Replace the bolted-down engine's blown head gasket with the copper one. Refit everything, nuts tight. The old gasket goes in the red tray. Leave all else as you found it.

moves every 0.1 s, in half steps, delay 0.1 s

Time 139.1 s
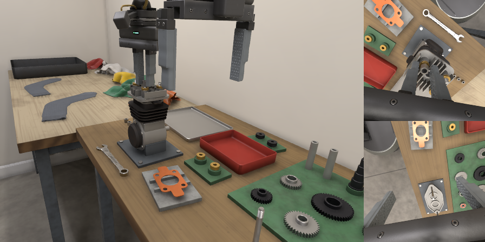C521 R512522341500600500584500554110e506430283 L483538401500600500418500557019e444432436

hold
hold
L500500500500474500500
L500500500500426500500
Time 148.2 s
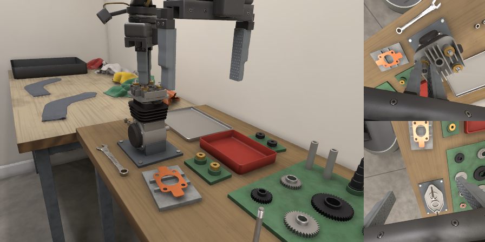C521 R512522341500600500584500554110e506430283 L483536401500600500519500598012e448448448

hold
L499482503500502500500e491474495
L496464510500508500500e482452499
L485464541500520500500e470454528
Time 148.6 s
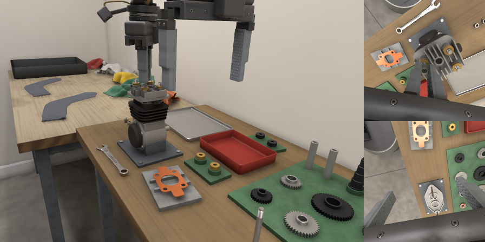C521 R512522341500600500584500554110e506430283 L483534401500600500520500598012e447447447

L473478574500532500500e463470561
L468490598500538500500e455480578
L467496607500540500500
L466504604501540502500
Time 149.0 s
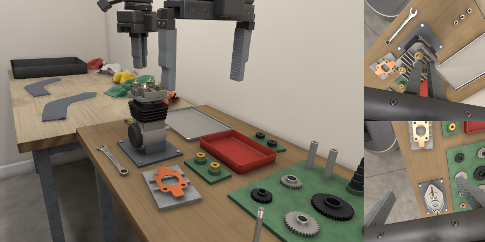C521 R512522341500600500584500554110e506430283 L477530417501600500542500591012e439439458

L467514596501540502500
L471542582501540502500
L479572563500540500500
L488594540500542500500
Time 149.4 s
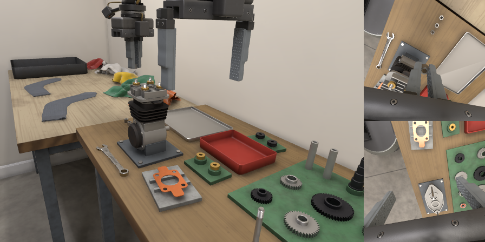C521 R512522341500600500584500554110e506430283 L471536436500600500567500574012e430440474

L497602519500540500500
L500608504502528499500
L499608498502516499500
L499608498
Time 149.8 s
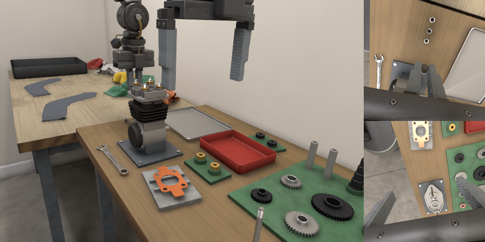C521 R512522341500600500584500554110e506430283 L470558440499600500583500556012e432455478

L500604500499502498500e516576497
L498590501e514564492
L498570501
L500546500
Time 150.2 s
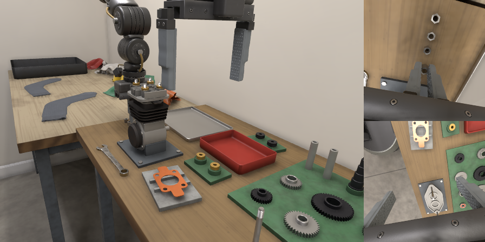C521 R512522341500600500584500554110e506430283 L470579440500600500584500554012e437471477

L499532498
L499516498
L500504500
hold
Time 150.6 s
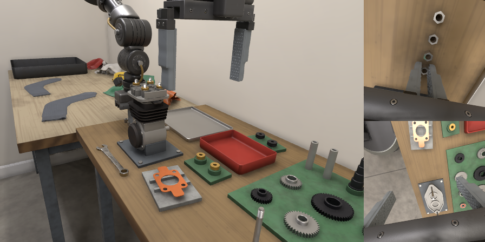C521 R512522341500600500584500554110e506430283 L470585440500600500584500554012e437477476

hold
L500498500500500500514
hold
L500500500
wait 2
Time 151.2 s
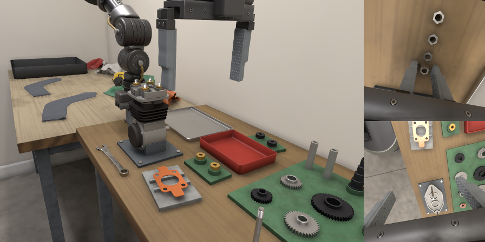C521 R512522341500600500584500554110e506430283 L470585440500600500584500554026e437477476

hold
L500490500
L500472500
L500460500
L499460498
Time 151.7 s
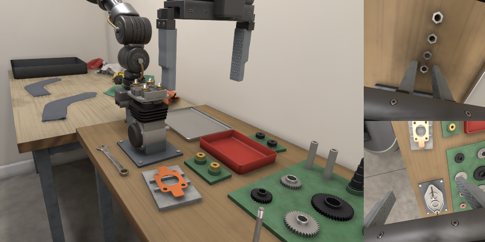C521 R512522341500600500584500554110e506430283 L470582440500600500584500554026e437475476

L498470501
L500484500
hold
hold
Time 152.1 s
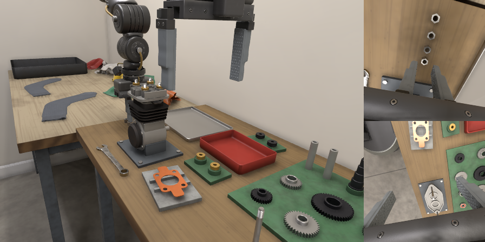C521 R512522341500600500584500554110e506430283 L470576440500600500584500554026e436471477

hold
L498470501500500500540
L498436501500500500540e492450501
L500408500500500500540e486424502
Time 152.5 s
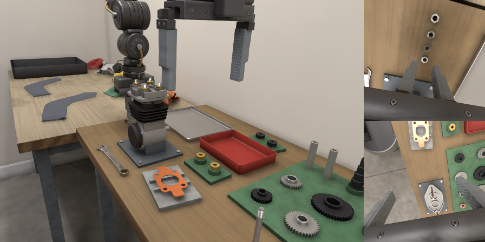C521 R512522341500600500584500554110e506430283 L470572440500600500584500554035e436469477

L499394498500508500540
L501386497500540500540
L500388496501576502532
L508390484501594502500e482408473
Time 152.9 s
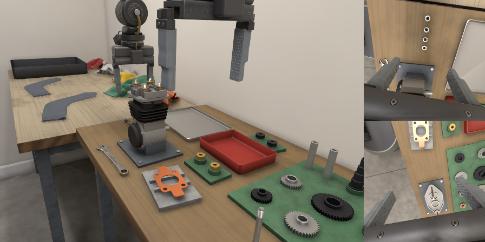C521 R512522341500600500584500554110e506430283 L470549440500600500593500537092e432452478

L515400463500598500500e492414456
L529424436500598500500e512434436
L538450415500598500500e533458419
L544476399501598502500e545476407
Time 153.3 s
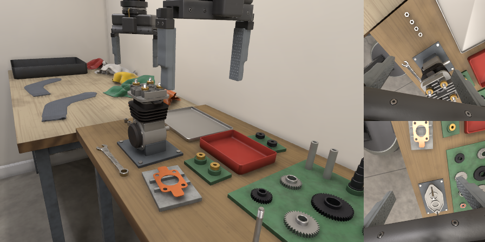C521 R512522341500600500584500554110e506430283 L474531430500600500594500466103e430435469

L545494401500592500500e545488405
L536508420500572500500
L523514442500546500500
L512512471497522499500
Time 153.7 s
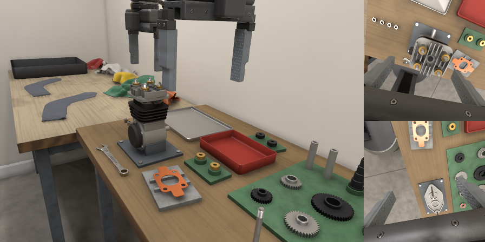C521 R512522341500600500584500554110e506430283 L483530411499600501559501419103e439432450

hold
L501500502
L500500500500500500500
hold
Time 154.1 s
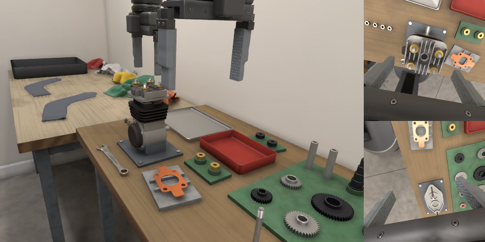C521 R512522341500600500584500554110e506430283 L484531409500600499554500416103e441433447

hold
L498520501
L498540501
L498550501
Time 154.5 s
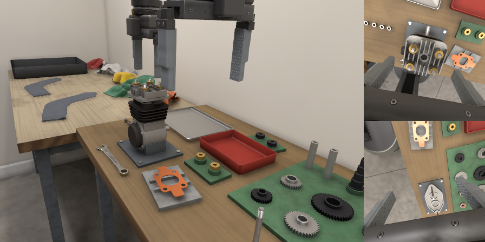C521 R512522341500600500584500554110e506430283 L484534409500600500554500416103e442434447

L500550500502500499500
L500542500
L500530500
L500516500
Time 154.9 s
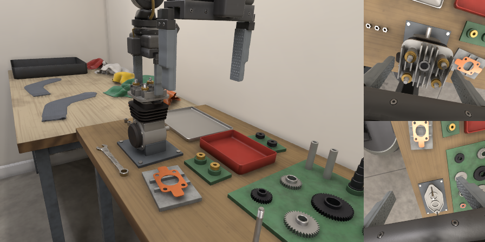C521 R512522341500600500584500554110e506430283 L484543409500600501554501416103e445441447

hold
hold
hold
L497498499500500500460
L498500501500500500460
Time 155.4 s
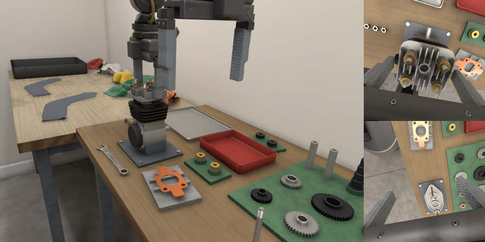C521 R512522341500600500584500554110e506430283 L484544409500600501554501416103e446442447

L500500500500500500460
L500500500500500500460
L500500500500500500460
L500498500500500500490
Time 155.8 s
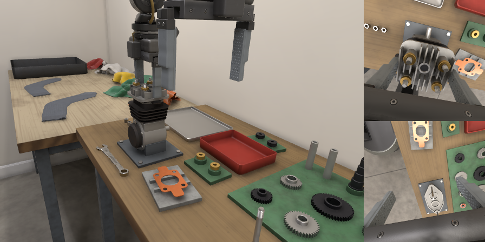C521 R512522341500600500584500554110e506430283 L484544409500600501554501416087e446442447

L500498500500500500490
L500488500500500500490
L500478500
L500462500
L497450499e483462496
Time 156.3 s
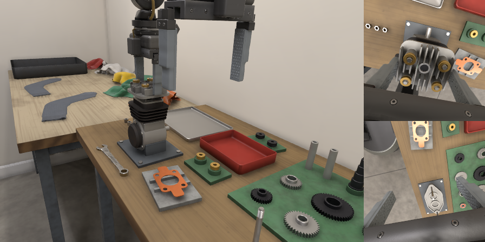C521 R512522341500600500584500554110e506430283 L484542409500600501554501416086e445441447

L498442501e480458498
L500440500e480460498
L500444500e482466499
L500454500e484470498
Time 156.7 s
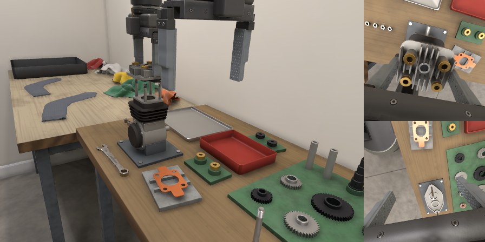C521 R512522341500600500584500554110e506430283 L484530409500600501554501416086e442433446

L500472500e490482498
Le496494500
hold
hold
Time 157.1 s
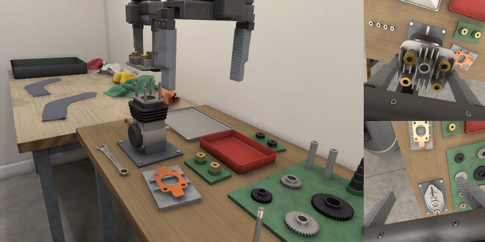C521 R512522341500600500584500554110e506430283 L484525409500600501554501416086e440430446

R492508532515500511460
R483516568535500522460
R478522596550500531460
R474524613559500538460
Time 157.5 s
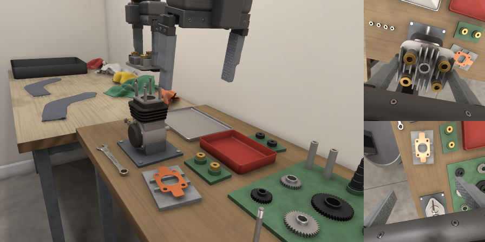C521 R510524350490598516584500554099e508434281 L483525409500600501554500416086e440430446

R471522621565500540460e530600472
R466518621565502540460e528608479
R460512617561502537473e526608495
R456510607555500533500e523602512
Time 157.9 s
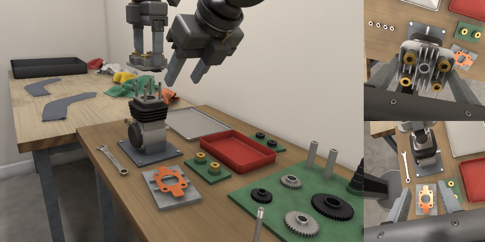C521 R503529375464575555584501554041e514454276 L484525409500600501554501416086e440430446

R458508585535500520500e519568525
R466508562515502509500e514534538
R476504536
hold
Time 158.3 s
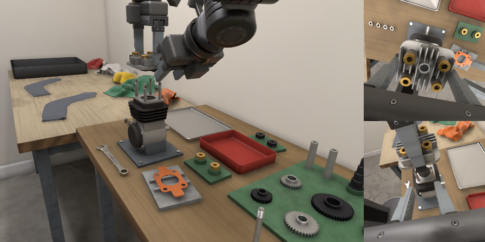C521 R495530391456558569584500554036e518468282 L484526409500600501554501416086e440430446

hold
hold
hold
hold
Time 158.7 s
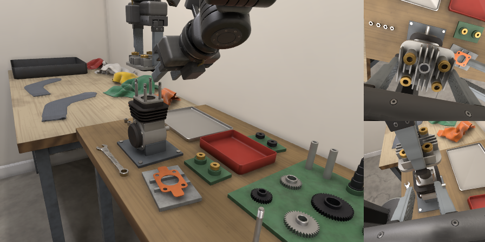C521 R495531391456557569584500554036e518469283 L484526409500600501554501416086e440430446

hold
R492498512
R487498521
R485500526
